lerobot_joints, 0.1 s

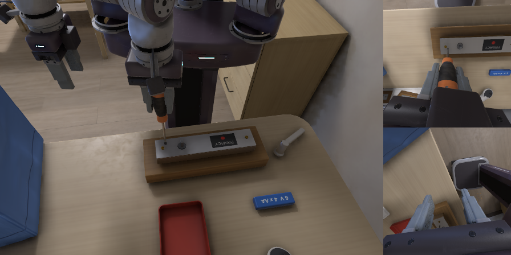R joints 12 -11 25 131 0 35 -104, 277 -237 247, -1 0 -100, -100 -3 1, 52. L joints -36 2 39 93 0 46 -141, 344 -20 242, 0 0 -100, -4 100 0, 30. Torso joints 849. Base. Camera 694 69 621, -62 -4 -79, -9 100 2
{"right_j1.pos": 12.4, "right_j2.pos": -11.0, "right_j3.pos": 25.0, "right_j4.pos": 131.5, "right_j5.pos": -0.2, "right_j6.pos": 35.1, "right_j7.pos": -104.3, "right_grip.pos": 55, "left_j1.pos": -36.4, "left_j2.pos": 1.5, "left_j3.pos": 39.1, "left_j4.pos": 93.4, "left_j5.pos": -0.2, "left_j6.pos": 46.1, "left_j7.pos": -141.3, "left_grip.pos": 32, "t1.pos": 849.1, "forward.pos": 0.0, "left.pos": 0.0, "turn_left.pos": 0.0}

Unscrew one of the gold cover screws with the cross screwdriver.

{"right_j1.pos": 12.4, "right_j2.pos": -11.0, "right_j3.pos": 25.0, "right_j4.pos": 131.5, "right_j5.pos": -0.1, "right_j6.pos": 35.1, "right_j7.pos": -104.3, "right_grip.pos": 55, "left_j1.pos": -37.1, "left_j2.pos": 2.6, "left_j3.pos": 39.6, "left_j4.pos": 92.8, "left_j5.pos": -0.1, "left_j6.pos": 45.0, "left_j7.pos": -140.7, "left_grip.pos": 22, "t1.pos": 849.1, "forward.pos": 0.1, "left.pos": -0.1, "turn_left.pos": 0.0}
